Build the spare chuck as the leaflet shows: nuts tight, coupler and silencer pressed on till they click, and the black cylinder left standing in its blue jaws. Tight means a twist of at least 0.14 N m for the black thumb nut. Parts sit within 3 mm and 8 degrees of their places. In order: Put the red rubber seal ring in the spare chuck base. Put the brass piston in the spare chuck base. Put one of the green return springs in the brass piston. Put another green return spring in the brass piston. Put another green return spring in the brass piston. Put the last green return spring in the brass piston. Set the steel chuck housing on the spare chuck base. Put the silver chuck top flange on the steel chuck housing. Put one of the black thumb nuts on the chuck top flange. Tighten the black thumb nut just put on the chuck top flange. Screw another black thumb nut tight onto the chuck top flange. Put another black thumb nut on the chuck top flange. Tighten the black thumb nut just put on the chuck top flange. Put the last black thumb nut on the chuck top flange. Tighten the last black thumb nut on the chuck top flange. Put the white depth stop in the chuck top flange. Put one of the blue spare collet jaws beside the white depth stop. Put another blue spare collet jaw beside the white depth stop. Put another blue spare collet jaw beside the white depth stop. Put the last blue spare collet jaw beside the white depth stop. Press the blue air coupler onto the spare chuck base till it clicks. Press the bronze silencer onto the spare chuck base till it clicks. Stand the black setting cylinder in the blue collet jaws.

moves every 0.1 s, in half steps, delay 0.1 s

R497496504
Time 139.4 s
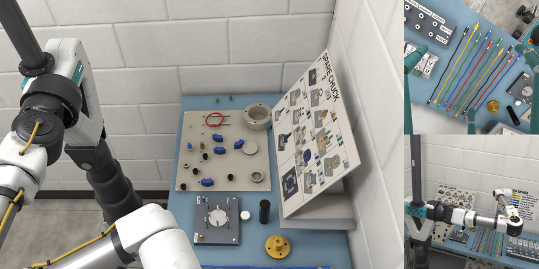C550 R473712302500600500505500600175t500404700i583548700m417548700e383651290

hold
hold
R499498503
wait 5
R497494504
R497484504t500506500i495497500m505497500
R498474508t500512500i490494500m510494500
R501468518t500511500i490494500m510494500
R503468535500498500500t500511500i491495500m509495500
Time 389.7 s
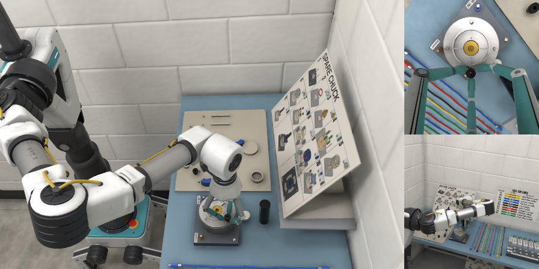C550 R493750379500600499598501522021t500483700i515507699m486508700e419649333

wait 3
Rt500501501i497500500m501499501
R496498502t500503501i495499500m503498501
Rt500504500m504498500
Rt500499500i496498500m505497500
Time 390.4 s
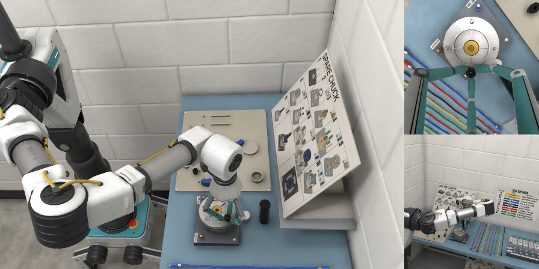C550 R493750379499600499597501522019t500483700i513507699m486508700e419649333

Rt500505499i494497498m507496498
Rt500514495i484490493m517490493
R496498502500502500500t500523491i474485487m527484486
R496496502500504500500t500524491i472483486m529482485
R496496502500516500500t500522491
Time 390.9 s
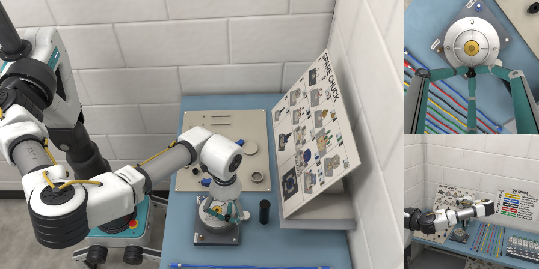C550 R493751379499600499598501522014t500486699i511506699m489508700e419649333

R499496503500528500500i472484486
R499496503499538498500
R497496504499544498500i471485486m527480486e501494502
R497496504499544498500i470486486m525479486
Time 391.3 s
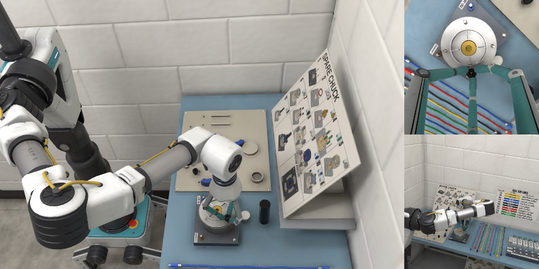C550 R493751379500600499600501506014t500486698i512505699m491509699e419650333

R497496504500544500500
R499496503500536500500
R499496503500526500500
R497496504500518500500i470486486m526478486
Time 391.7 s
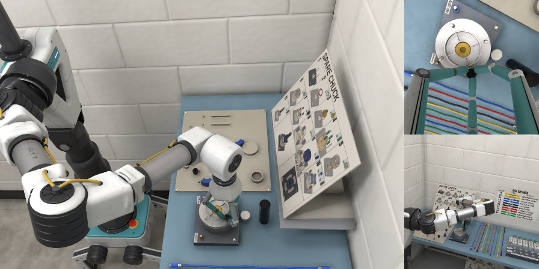C550 R493751379500600499598500482014t500486698i511506699m490508699e419649333

R497496504500516500500
R497496504500514500500
R496496502500516500500
R496496502500524500500
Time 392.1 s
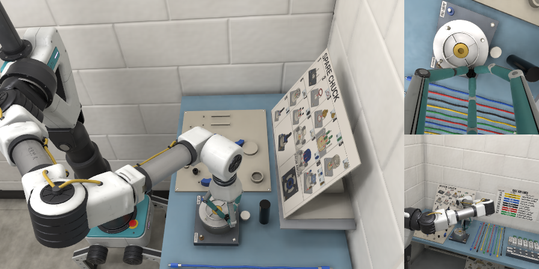C550 R493751379499600499596500474014t500486698i511506699m489508699e419649333

R497496504500532500500t500521492i470486486m526477485
R497496504499532498500
R497496504499528498500
R497496504500522500500
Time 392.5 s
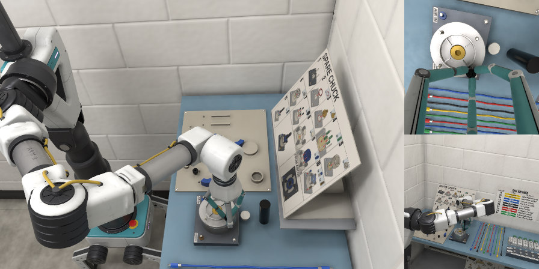C550 R493751379500600499591500458014t500486698i511506699m489508699e419649333

R497496504500518500500
R497496504500514500500
hold
R497496504500506500500i470487485m525477485
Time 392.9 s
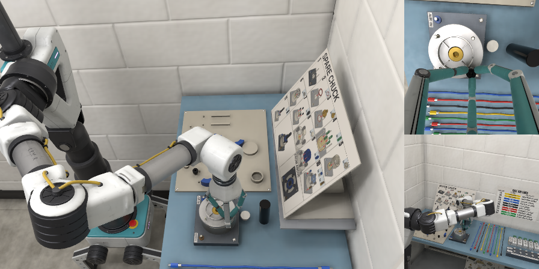C550 R493751379500600499586500449014t500486698i511506699m489508699e419649333

R497496504500506500500
R496496502500506500500
R496496502500506500500e501494502
R496496502500506500500e501494502
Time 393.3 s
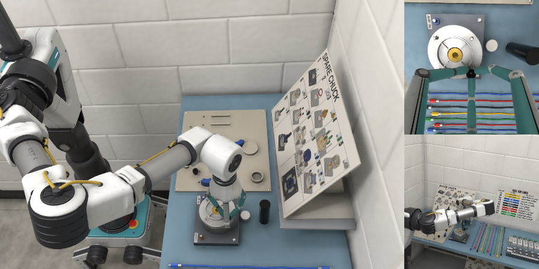C550 R493751379500600499584500446014t500486698i510507699m488507699e419649333

R496496502500506500500e500500500
R496496502500506500500e496500497
R496496502500506500500i473485487m528478485e495506496
R496496502500506500500e500500500
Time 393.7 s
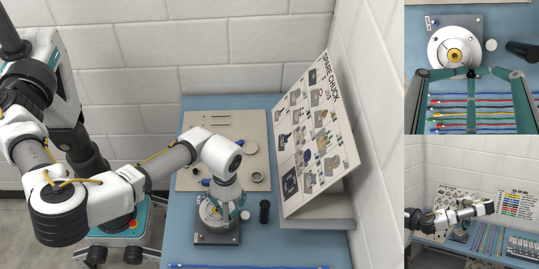C550 R493751379500600500583500444014t500486698i509507698m487506700e419648333

R496496502500508500500e499504498
R496496502500510500500e500500500
R496496502500514500500
R496496502500512500500
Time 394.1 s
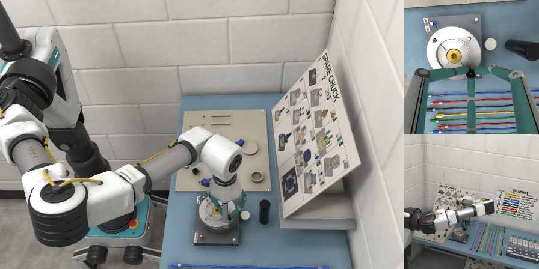C550 R493751379500600500580500440014t500486698i510507699m487506700e419648333

R496496502500510500500i473484486m528479484
R496496502500508500500
hold
R496496502499506498500
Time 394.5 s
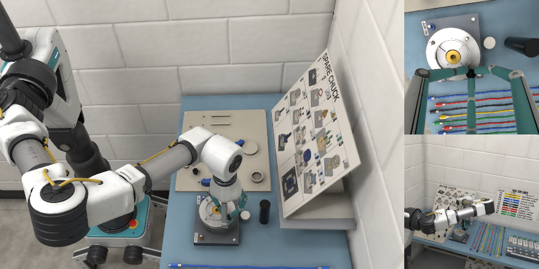C550 R493751379499600500576500435014t500486698i510507698m488507699e419648333

R496496502499506498500
R496496502500510500500
R496496502500514500500
R497496504500516500500
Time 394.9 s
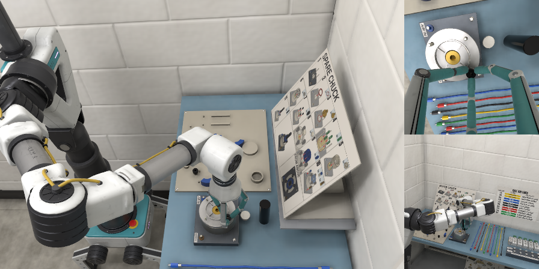C550 R493751379500600500574500432014t500486698i510506699m488507699e419648333

R497496504500518500500
R497496504500518500500
R497496504500518500500
R497496504500514500500
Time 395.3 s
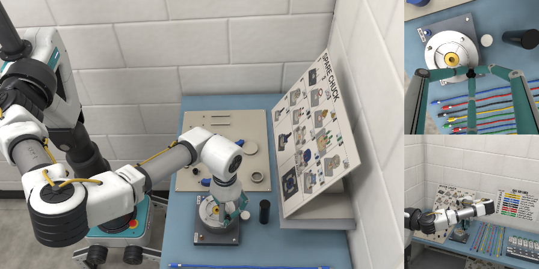C550 R493751379500600500566500425014t500486698i511506699m489507699e419648333

R497496504500510500500
R497496504500500500500
hold
hold
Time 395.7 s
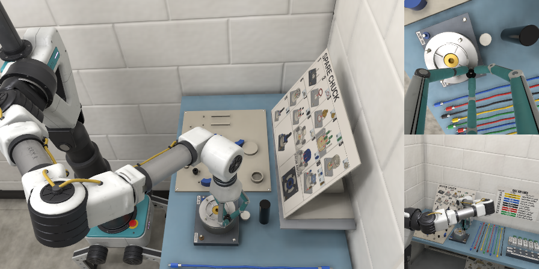C550 R493751379499600500563500423014t500486698i511506699m489507699e419649333

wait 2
Rt500521493i471486486m527477485
R497496504500502500500
R497496504500510500500
R497496504500516500500
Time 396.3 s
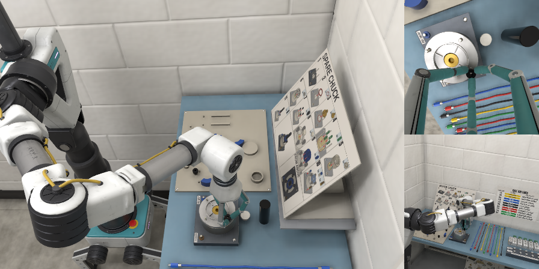C550 R493751379499600500564500423014t500486699i510506699m488507699e419649333

hold
R496498505499508498500
hold
hold
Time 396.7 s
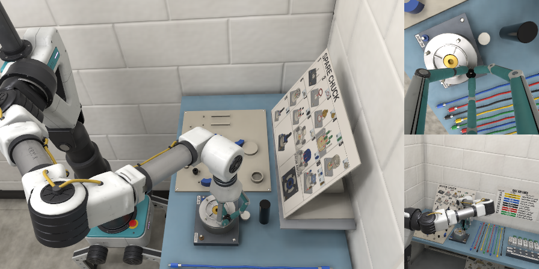C550 R493751379499600500558500419014t500486699i511506699m489507699e419649333

Ri471487486m526476484
R497496504
R497496504500504500500
R496496505500508500500
R496496505500510500500
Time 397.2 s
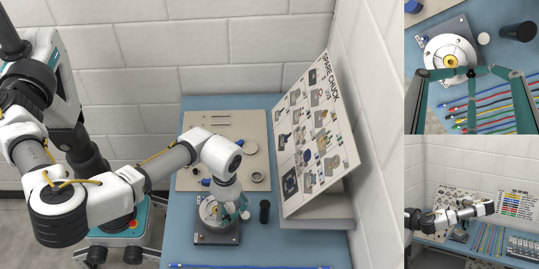C550 R493751379500600499557500418014t500486699i511506699m489507699e419649333

hold
hold
hold
R497498504500504500500
R497498504500508500500
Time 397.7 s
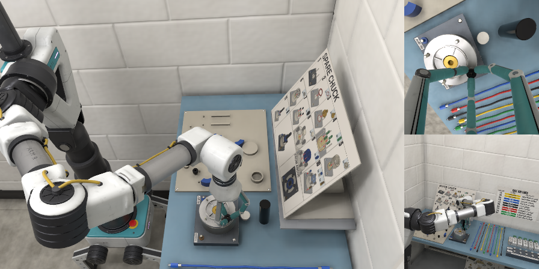C550 R493751379500600499554500416014t500487699i511506699m488506699e419649333

R497498504500508500500t500520493i469488486
hold
hold
hold
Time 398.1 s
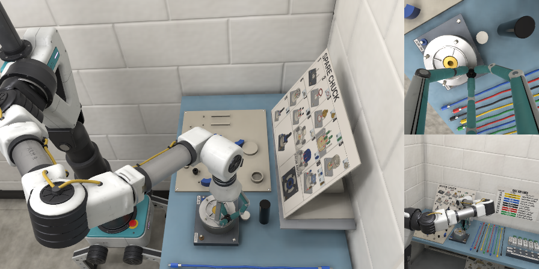C550 R493751379500600499552500414014t500486699i511506699m488506699e419649333

Rt500510497i484493494m514489494
R497496504t500501500i500499500m500500501
Rt500499500i501500500m499500500
Rt500498500i501500500m498500500
Rt500498500i501500500
Rt500497500i502501500m498500500
Rt500493500i507504500m493504499
hold
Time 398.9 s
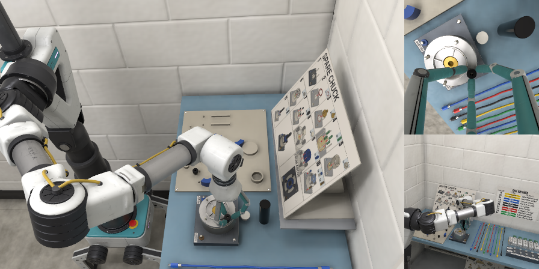C550 R493751379500600500551500414021t500483699i514508699m485508700e419649333

Rm496503500
Rt500499500
hold
R497496504t500499500
R498488505
R498474508
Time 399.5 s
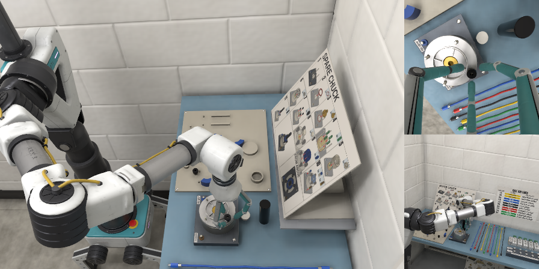C550 R493751379500600500551500414035t500477699i520512699m479512700e419649333

R498464517500496500500
R499464532500486500500
R502474545500470500500e519484517
R503486555500452500500
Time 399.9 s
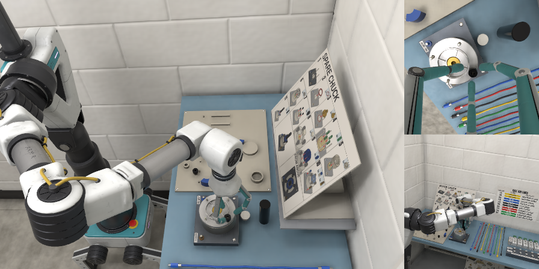C550 R493746381500600500553500415035t500476699i520512699m479512700e419647333

R502496558500440500500
R501504556500432500500
R501506552500430500500
R502506549500428500500e525504521
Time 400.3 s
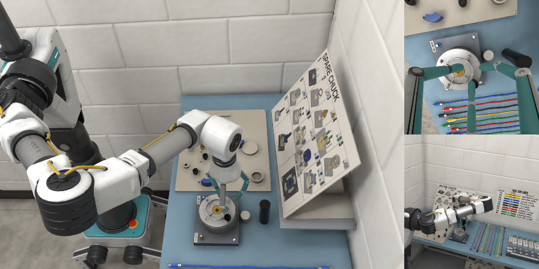C550 R493745390500600500577500436035t500476699i520512699m479512700e423646337

R501506547500428500500e526502522
R502506545500428500500e522502520
R502506545500430500500e521506518
R501506543501430502500e521510518
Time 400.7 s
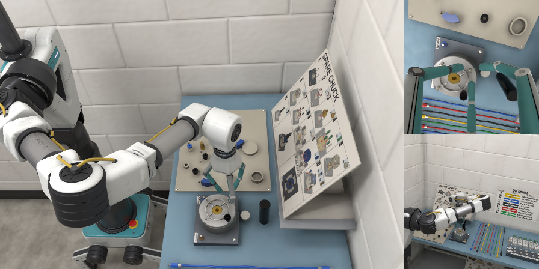C550 R494747398500600499596500473035t500476699i520512699m479512700e428646341

R501504543501430502500e522508520
R501506543500428500500e519504519
R501504543502428499500
R502506545502428499500
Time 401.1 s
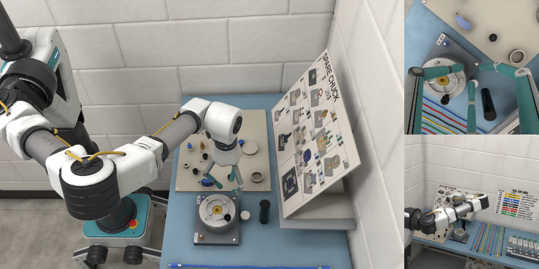C550 R495748405499600500599501514035t500476699i520512699m479512700e432647345

R502506545500428500500
R503506546500428500500
R502508549500428500500e523506526
R501508552500430500500
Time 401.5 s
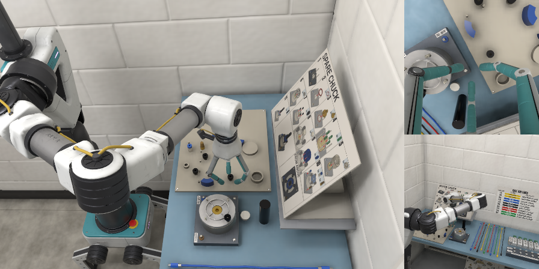C550 R495749412500600500584500554035t500476699i520512699m479512700e436648349

R501514552500434500500
R501518552500438500500
R502526545500452500500
R500530534502470499500
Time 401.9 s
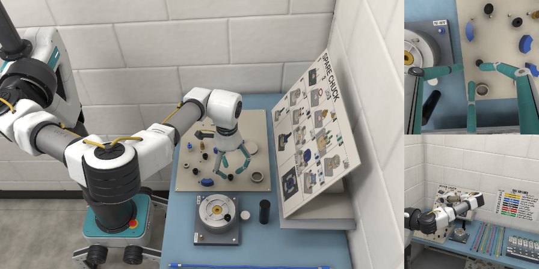C550 R496752420499600500557500582035t500476699i520512699m479512700e440649354

R500526521
R499516510
hold
hold
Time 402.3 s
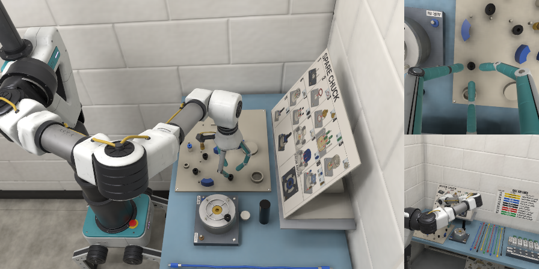C550 R496756425500600500546500589035t500476699i520512699m479512700e442652357

hold
R498508501
R497520499e505510504
R497538499497500499500e505514504
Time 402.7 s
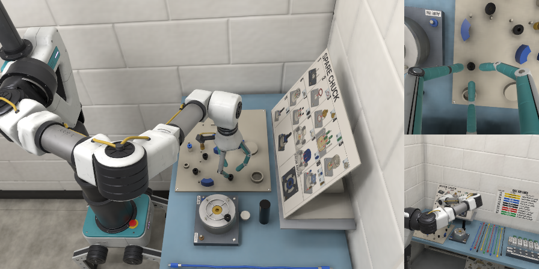C550 R496757425500600501546500589035t500476699i520512699m479512700e442652357

R497546499
R498544501
R498534501
R496520502500498500500
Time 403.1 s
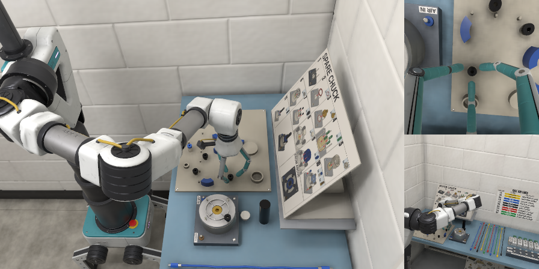C550 R496765424500600499546501589035t500476699i520512699m479512700e444655358

hold
hold
hold
Rt500502500i498499500m503499500
R499498503t500504500i496498500m504497500
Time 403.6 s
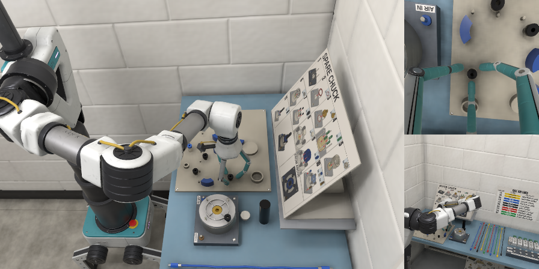C550 R496767424500600500545500589035t500476699i520512699m479512700e444657358

Ri496498500m504497500
Rt500504500i496498500m504497500
Rt500504500i496498500m505498500
Rt500504500i496498500m505498500
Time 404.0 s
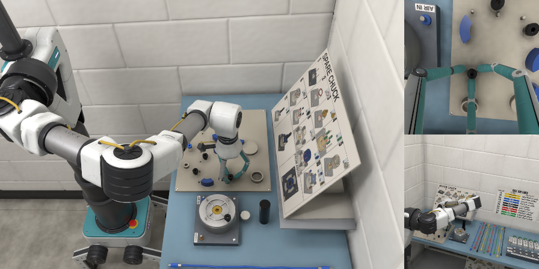C550 R496767424500600500545500589023t500481699i515509699m485508700e444657358

Rt500504500i496498500m504498500
Rt500504501i499500500m501500500
Rt500500501
Rt500503499i494496498m507496498
Rt500507496i488493495m512493495
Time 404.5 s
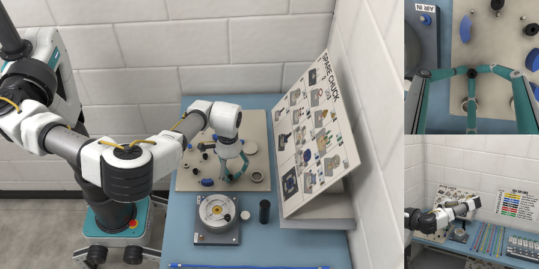C550 R496767424500600500545500589018t500485700i514508700m487508700e444657358

Rt500510496i485491494m516491494
R498494501m514492494
R497482499
R498468496500498500500i485493495
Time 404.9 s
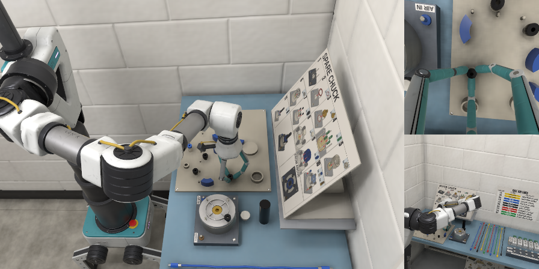C550 R496767424500600500545501589015t500486699i513507699m488506699e444657358

R497456490500488500500
R496450484500474500500
R495452478500456500500e480476477
R496458475500442500500e480480477
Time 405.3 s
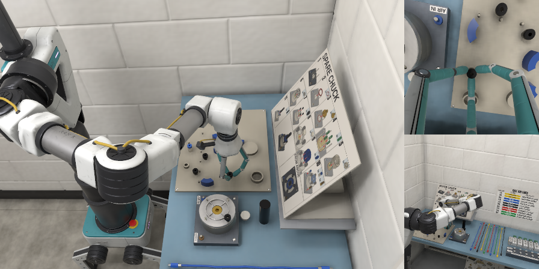C550 R496760422500600500537500593015t500486699i512507699m488506699e442654356

R496468475500434500500e480484477
R496474475498430501500e481488478
R496478475498430501500e481490478
R496480475498430501500e481494478
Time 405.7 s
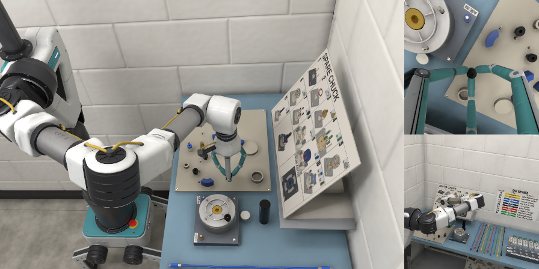C550 R495755418500600500500500600015t500486699i512507699m488506699e439651352

R497480477498430501500e485498481
R497480477500430500500e486498483
R497482479500430500500e482494480
R497484477500432500500i486492495m514494495
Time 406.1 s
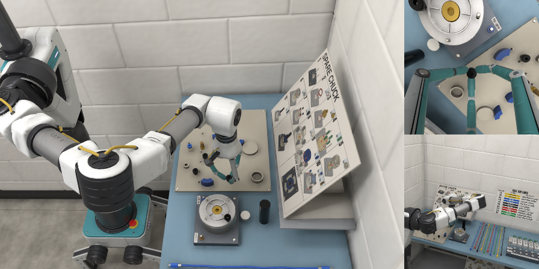C550 R495752413500600500460500592015t500486699i512507699m488506699e437650349

R496482480498432501500
R496480480498430501500
R495480478498430501500
R495482478500430500500
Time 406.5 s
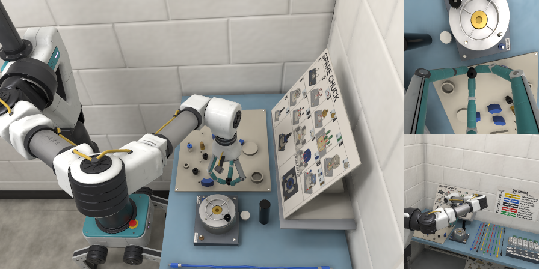C550 R495749409500600499427500568015t500486699i513507699m489507699e434649347

R497482477500430500500e480496479
R497480477500430500500e481492483
R496478475500430500500
R496478475498432501500
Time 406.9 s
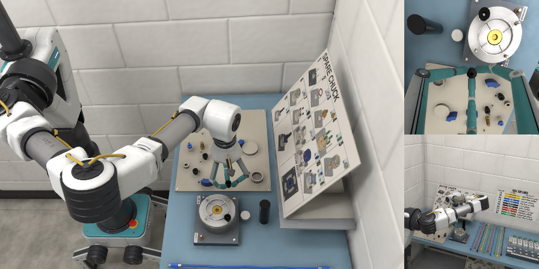C550 R494747405500600500406500533015t500486699i513507699m489507699e431649344

R495480471498434501500
R495480471500436500500
R496484468500444500500
R495490471500456500500
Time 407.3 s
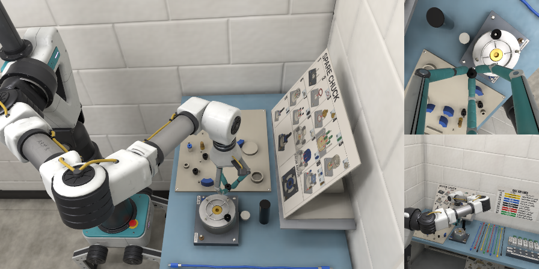C550 R494744400500600499400500500015t500486699i513507699m489507699e428648341

R497504477500472500500e486502487
R496514484
R498514492
hold
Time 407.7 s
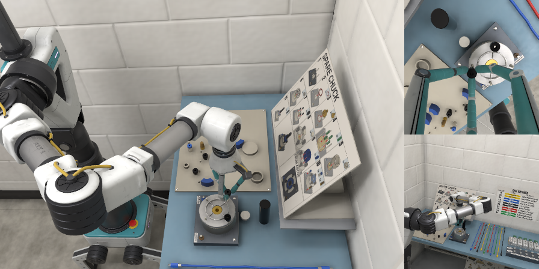C550 R494745395500600500402500479015t500486699i513507699m489507699e425649338

R498500501
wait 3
R497500504499500503500
R497502504i485492494m513492495
R497506504
